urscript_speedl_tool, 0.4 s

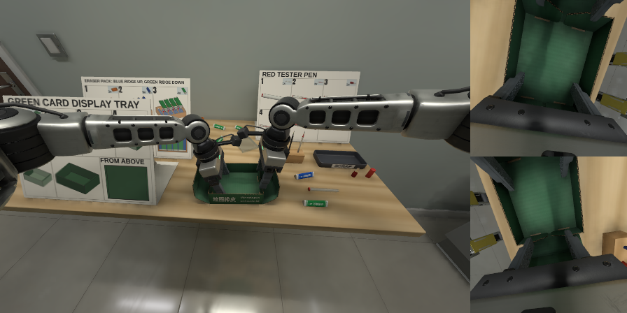R 83 358 335, -15 99 0, 0 0 100, 62. L -34 392 336, 31 95 -1, -1 -1 -100, 92. Base. Head 0 40. Camera 413, 0 64 77, 100 0 0

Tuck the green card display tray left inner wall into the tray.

speedl(in_tool([0.001, 0.000, 0.001, 0.01, -0.01, -0.01]), a=5) # right
rq_move(115) # right
speedl(in_tool([0.049, -0.001, -0.155, 0.00, 0.00, 0.00]), a=5) # left
rq_move(42) # left
set_base([0.000, 0.000, 0.000])
set_head([0.00, 0.00])
